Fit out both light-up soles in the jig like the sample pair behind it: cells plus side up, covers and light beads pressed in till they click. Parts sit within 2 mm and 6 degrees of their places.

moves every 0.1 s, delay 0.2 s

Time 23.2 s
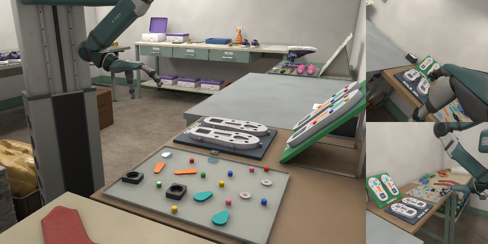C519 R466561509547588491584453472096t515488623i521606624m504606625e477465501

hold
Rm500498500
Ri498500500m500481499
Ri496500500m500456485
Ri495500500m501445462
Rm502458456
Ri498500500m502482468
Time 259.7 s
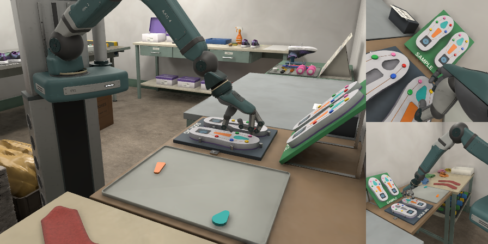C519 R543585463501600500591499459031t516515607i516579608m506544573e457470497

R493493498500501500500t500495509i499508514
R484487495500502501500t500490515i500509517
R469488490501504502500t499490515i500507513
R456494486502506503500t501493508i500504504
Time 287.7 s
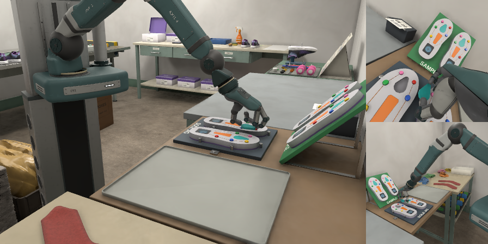C519 R553584479507599513588500452026t516519606i516576608m506544566e461472504

R505504512
hold
hold
hold
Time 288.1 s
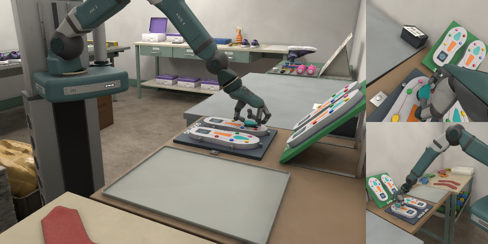C519 R556586488506599514590500456026t516519606i516576608m506544566e463473506

hold
R500500500499499500500
R500500500498498500500
R500501500498497501500
R499501500498497501500
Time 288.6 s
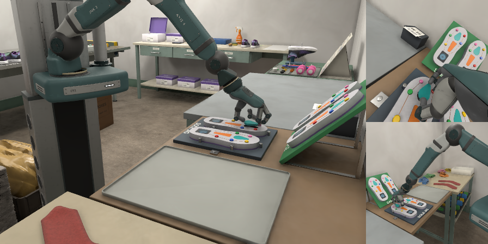C519 R556586488506599513590500457026t516519606i516576608m506544566e463473506

R500502500498497501500
R500502500498497501500
R500502500
R499503500
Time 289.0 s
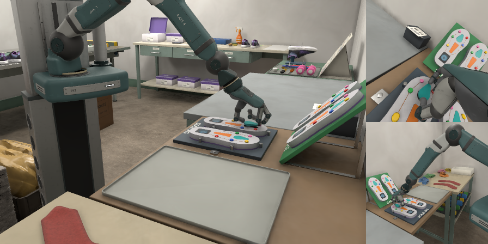C519 R556586488504599510592500462026t516519606i516576608m506544566e464474506

R499504500
R500505500
hold
hold
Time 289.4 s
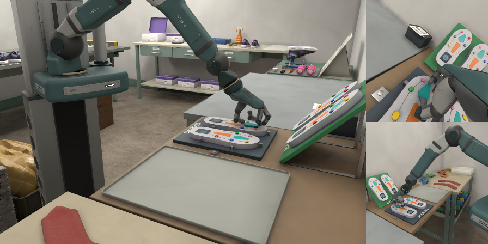C519 R556588488504599510593500462026t516519606i516576608m506544566e464475506

hold
R500499500
R500498500
R499497499499500499500
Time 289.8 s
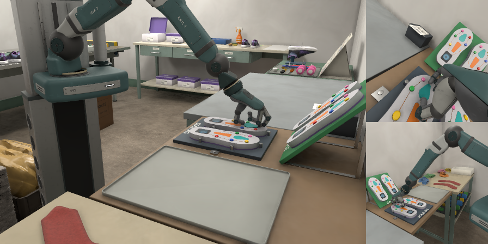C519 R556588488504599510592500462026t516519606i516576608m506544566e464475506

R499497499499499499500t500502500i501495498
R499500499
R500503500
R500504500
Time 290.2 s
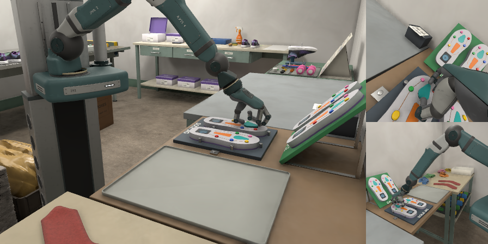C519 R556587488505599509593499463026t516519607i516575607m506544566e464474506

hold
hold
R499501500
hold
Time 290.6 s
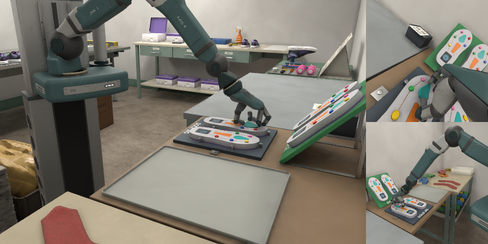C519 R556588488505599509593499463026t516519606i516575607m506544566e464475506

hold
Rt500501500i500498500
Rt500499500i500499500
Rt499498501i500502500
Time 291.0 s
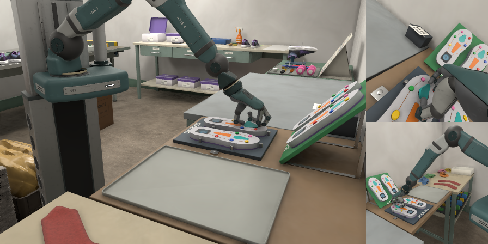C519 R556588488505599509593499463025t516519606i516575607m506544566e464475506

Rt500497501i500503501
hold
Rt500498501
hold
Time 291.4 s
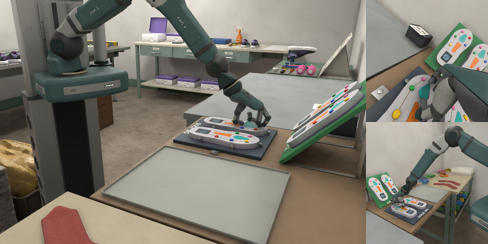C519 R556588488505600509593499463029t515517607i516577608m506544566e464475506

hold
Rt500498501
hold
R500496500
R500490500
R500488500m500500502
R500492500t500500499m500500505
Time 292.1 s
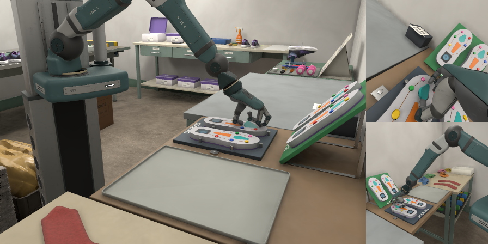C519 R556587488505600509593499463031t515515608i516578608m506544566e464474506

R500497500m500500506
Rm500500505
Rm500500503
R500494500t500495509i499509514m500500502
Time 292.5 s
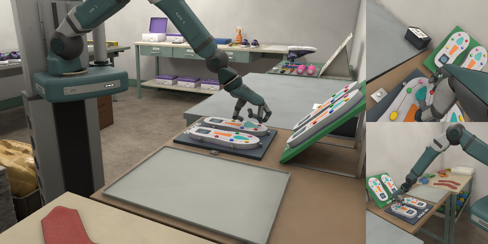C519 R556585488505600509593499463031t515515607i516578608m506543571e463473506

R499484500t500491515i499508515
R495472501499499500500t501491514
R488464503498498500500t500494507i500503503
R480461505498497501500i500502501
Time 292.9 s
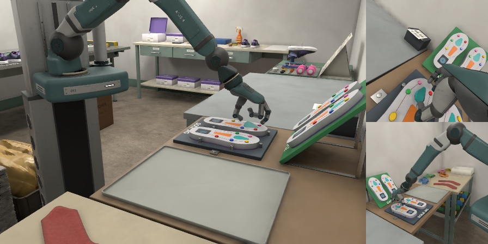C519 R555580488505600509593499463042t516508619i515587622m506543574e460469507

R473464507497496502500i500502501
R468467508496494502500
R466469509496494503500
R469473508496494503500
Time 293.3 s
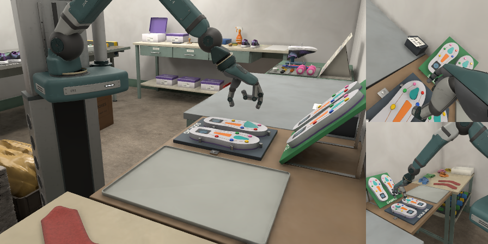C519 R547565490504600505595498468047t516505623i515589624m506543574e448457510

R475479506497495502500
R484487504
R493494502500499501500
hold
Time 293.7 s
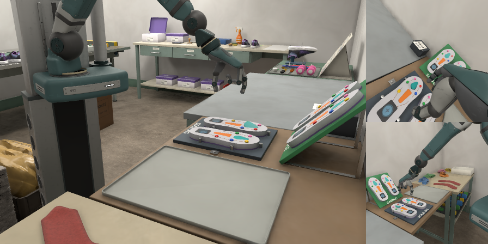C519 R535555492501600500597499475047t516504623i515589624m506543574e437449513

R500500500
hold
R502504500500500501500t499498501i500502501
R507512501501499503500
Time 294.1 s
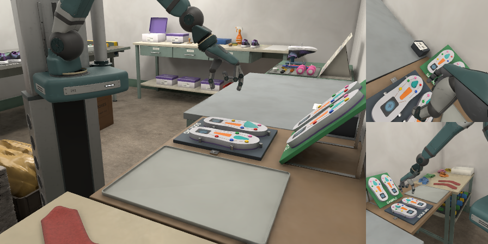C519 R534555493500600500597500475047t516504623i515589624m506543574e436449513

R513523503501498505500
R518532505502498507500
R521538506502498508500
R522540506502498508500
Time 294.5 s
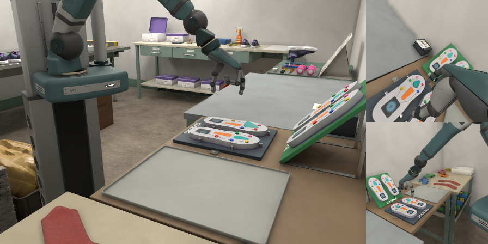C519 R537561494495600501597505477050t515502624i515591625m506543574e445454512

R520536505502498507500
R516528504501499506500
R510518503501499503500
hold
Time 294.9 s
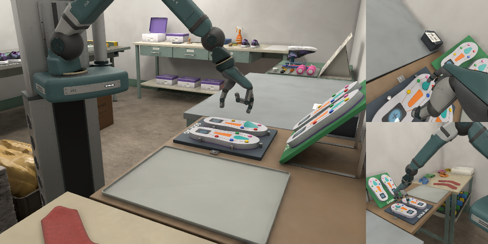C519 R546577496482598504596518480050t515502624i515591625m506543574e458466511

R500502500500500500500
hold
R500500500
R500502500
